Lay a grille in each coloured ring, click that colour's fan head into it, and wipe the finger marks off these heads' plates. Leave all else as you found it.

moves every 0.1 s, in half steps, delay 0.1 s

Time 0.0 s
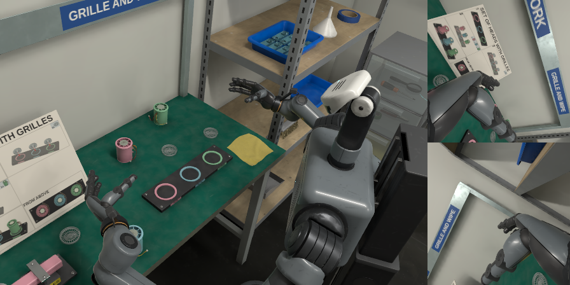C542 R547713569410482461461497592096t517487622i529606624m506607625r482607621e660738501 L453699434523486596592469474096t517513622i529394624m506393625r482393621e537744352

hold
R500498500 L500496500
R500490500e500490500 L500490500e500490500
R500480500e500480500 L500480500e500480500
R500470498e500470498 L500472500e502470500
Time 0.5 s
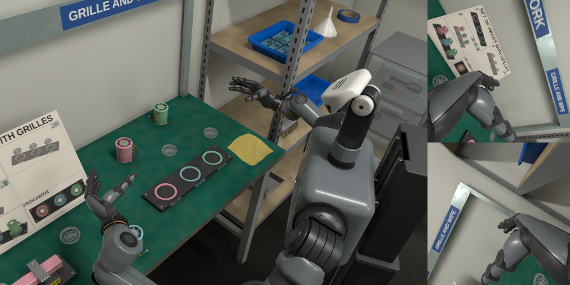C542 R547711569410482461461497592096t517487622i529606624m506607625r482607621e660736501 L453696434523486596592469474096t517513622i529394624m506393625r482393621e537742352

R500462500e500462500 L500462500e500462500
R500454500e502456502 L500454500e498458500
R500448500e505452505 L500448500e496454499
R500452500e502454502 L502452500e498456498
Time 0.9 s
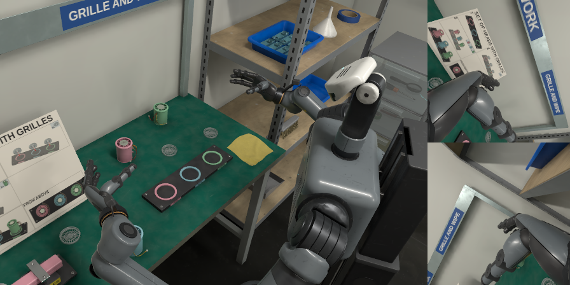C542 R547701569410482461461497592096t517487622i529606624m506607625r482607621e661727501 L453686434523486596592469474096t517513622i529394624m506393625r482393621e536732352

R502456500e500458500 L502456500e500458498
R500462500e500462498 L500462498e500460500
R500462500e500460500 L500462500e500460500
R500458500e500460500 L500460500e500460500
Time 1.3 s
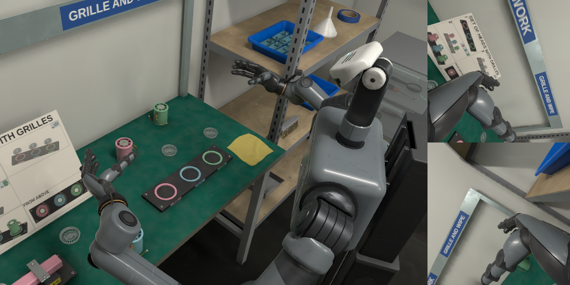C542 R547692569410482461461497592096t517487622i529606624m506607625r482607621e661717501 L453677434523486596592469474096t517513622i529394624m506393625r482393621e536723352

R500460500e500460500 L500460500e500460500
R500460500e500460500 L500458500e500460500
R500460500e500460500 L500460500e500460500
R500460500e500460500 L500460500e500460500
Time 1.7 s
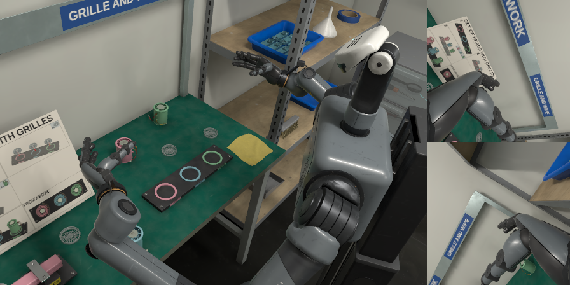C542 R547683569410482461461497592096t517487622i529606624m506607625r482607621e661708502 L453668434523486596592469474096t517513622i529394624m506393625r482393621e536714352

R500462500e500462498 L500462500e500460500
R500460500e500460500 L500460500e500460500
R500458500e500460500 L500460500e500460500
R500462500e500462498 L500462500e502462502
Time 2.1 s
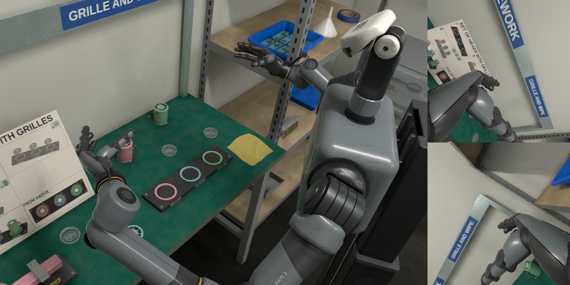C542 R547674569410482461461497592096t517487622i529606624m506607625r482607621e661700502 L453659434523486596592469474096t517513622i529394624m506393625r482393621e536705352

R500460500e500460500 L500460500e500460500
R500460500e500460500 L500460500e500460500
R502460500e500460498 L500460500e500460500
R502460500e500460498 L500460500e500460500
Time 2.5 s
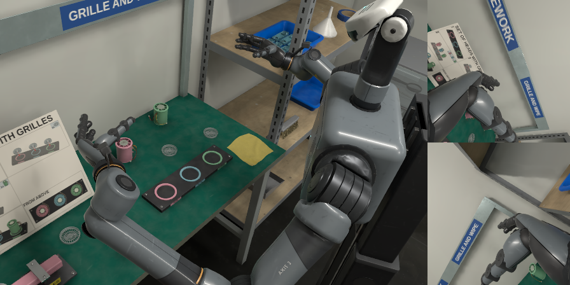C542 R547665569410482461461497592096t517487622i529606624m506607625r482607621e661691501 L453651434523486596592469474096t517513622i529394624m506393625r482393621e536696352

R500458500e500460500 L500458498e500460500
R500460500e500460500 L500460500e500460500
R500466500e498464498 L500466500e504462501
R500476500e493468493 L500474500e506468503
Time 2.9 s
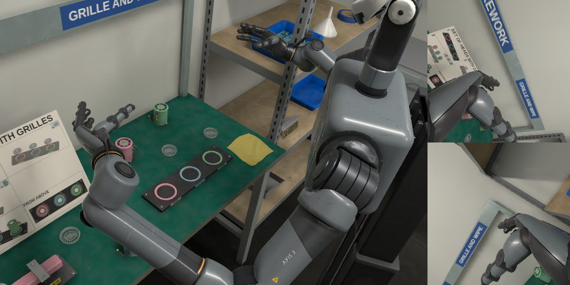C542 R547656569410482461461497592096t517487622i529606624m506607625r482607621e661682501 L453642434523486596592469474096t517513622i529394624m506393625r482393621e536688352

R500484500e495480495 L500484500e504480501
hold
hold
L500498500
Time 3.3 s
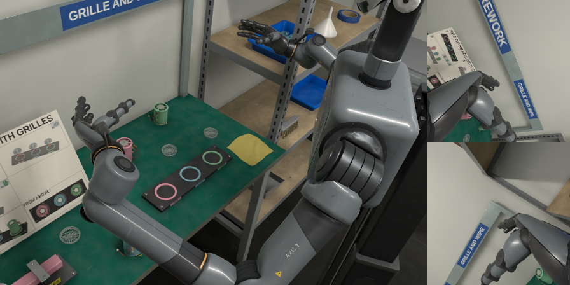C542 R547655569410482461461497592096t517487622i529606624m506607625r482607621e660680500 L453640434523486596592469474096t517513622i529394624m506393625r482393621e537685352

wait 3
Lr500502501
Lr502525501
Lr505554485
Lr505560459
